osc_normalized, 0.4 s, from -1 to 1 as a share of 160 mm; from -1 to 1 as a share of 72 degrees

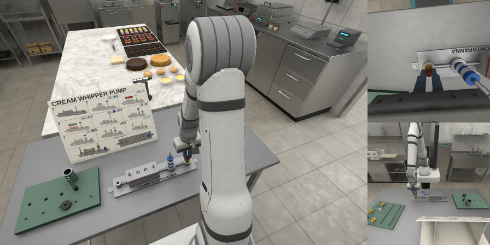R 437 -73 63, 1 0 -100, 0 100 0, 12. Base. Camera 0 119 715, 68 -27 -68, -37 -93 0

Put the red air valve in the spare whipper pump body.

[-0.002, 0.001, -0.060, 0.000, 0.000, 0.000, 1.00, 0.000, 0.000, 0.000]
